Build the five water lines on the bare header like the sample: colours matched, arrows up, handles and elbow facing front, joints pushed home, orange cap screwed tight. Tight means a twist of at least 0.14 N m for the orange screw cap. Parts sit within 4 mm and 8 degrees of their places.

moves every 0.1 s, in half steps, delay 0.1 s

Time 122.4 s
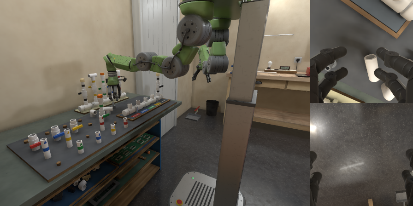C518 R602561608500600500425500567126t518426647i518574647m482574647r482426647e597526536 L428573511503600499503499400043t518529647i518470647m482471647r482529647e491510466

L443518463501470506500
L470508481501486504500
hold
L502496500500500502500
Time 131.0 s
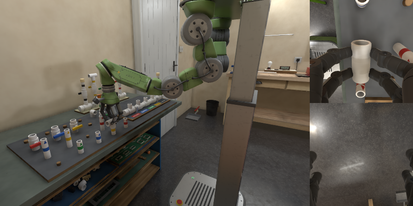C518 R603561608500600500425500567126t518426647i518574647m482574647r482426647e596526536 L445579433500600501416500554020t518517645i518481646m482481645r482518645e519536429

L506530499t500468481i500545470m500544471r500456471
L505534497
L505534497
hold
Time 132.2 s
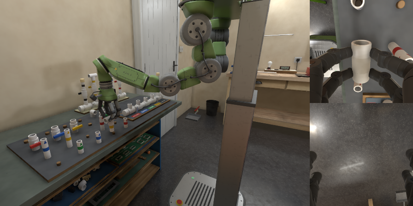C518 R602561608500600500425500567126t518426647i518574647m482574647r482426647e596526536 L442573433501600501416500554020t518517645i518481645m482482645r482518645e517533429

L402458503
L389456504
L389456504
L396456504
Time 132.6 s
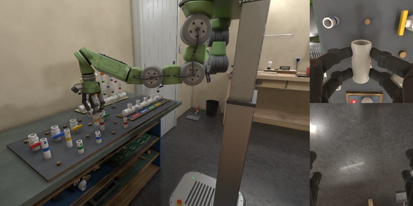C518 R602561608500600500425500567126t518426647i518574647m482574647r482426647e596526536 L422564434502600501416501554020t518517645i518481645m482482645r482518645e498524430

L403458502
L418464502
L436472502
L465486501
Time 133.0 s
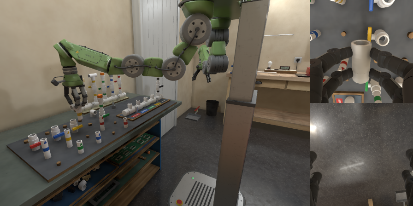C518 R602561608500600500425500567126t518426647i518574647m482574647r482426647e597526536 L403557435503600501416501554020t518517645i518481645m482482645r482518645e478512430

L487494499
hold
hold
hold
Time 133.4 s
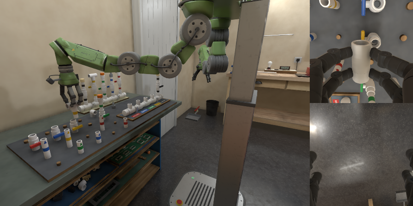C518 R602561608500600500425500567126t518426647i518574647m482574647r482426647e597526536 L399556435501600501416500554020t518517645i518481645m482482645r482518645e474509431

hold
L502500500
hold
hold
hold
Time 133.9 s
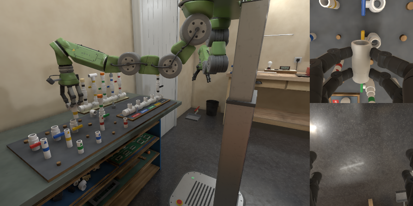C518 R602561608500600500425500567126t518426647i518574647m482574647r482426647e597526536 L399556435501600501416500554020t518517645i518481645m482482645r482518645e474509431

L485500512
L467502523502500500500
L463510526
L472518520
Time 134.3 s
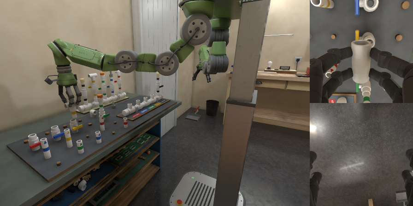C518 R602561608500600500425500567126t518426647i518574647m482574647r482426647e597526536 L395556438502600502416500554020t518517645i518481645m482482645r482518645e471507432

L485518512
L497514503
L504512499
L504514499
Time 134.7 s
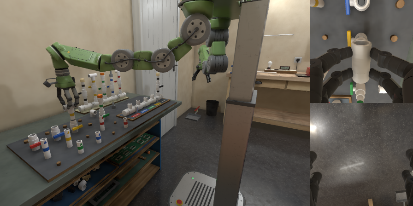C518 R602561608500600500425500567126t518426647i518574647m482574647r482426647e597526536 L392561440502600502416500554020t518517645i518481645m482482645r482518645e467506433

L502512500
L500512500
L502508500
hold
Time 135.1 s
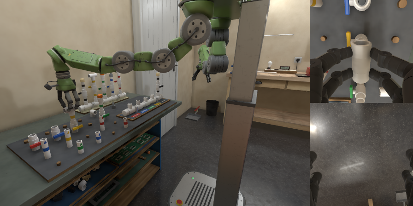C518 R602561608500600500425500567126t518426647i518574647m482574647r482426647e597526536 L392563440501600502416500554020t518517645i518481645m482482645r482518645e468508433

hold
hold
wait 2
L504496499
hold
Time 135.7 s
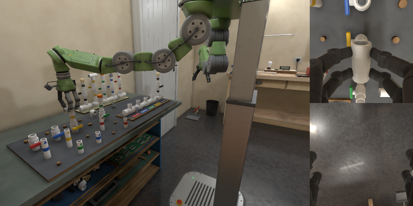C518 R602561608500600500425500567126t518426647i518574647m482574647r482426647e597526536 L392564440501600502416500554020t518517645i518481645m482482645r482518645e468508433

hold
hold
L502506500
L502514500
L504514499
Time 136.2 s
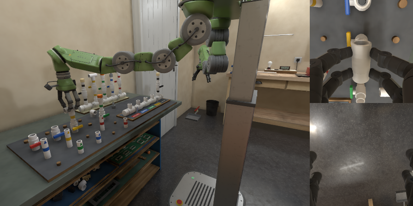C518 R602561608500600500425500567126t518426647i518574647m482574647r482426647e597526536 L392564440501600502416500554020t518517645i518481645m482482645r482518645e468508433

L504510499
L506512499
L506516499
L506520499
